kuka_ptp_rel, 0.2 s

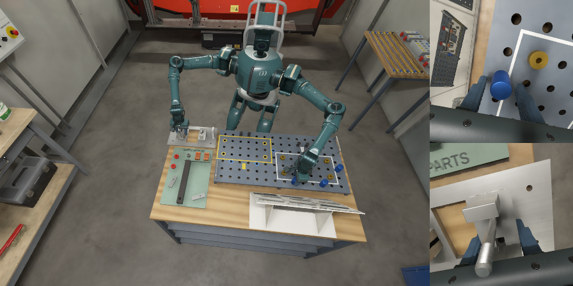R joints 104 46 -122 86 -78 68 13, 517 -294 854, 1 1 -100, 38 -93 0, 45. L joints 101 58 -113 71 -80 80 -57, 523 447 894, 0 1 -100, -93 -38 0, 48. Torso joints 348. Base. Camera 1129 314 1915, -49 -29 -82, -48 88 -3

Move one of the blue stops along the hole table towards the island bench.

R: GRIP(34.9)
L: PTP_REL {A1 -0.40, A2 -0.04, A3 -0.03, A4 -0.09, A5 -0.04, A6 -0.40, A7 -0.03}
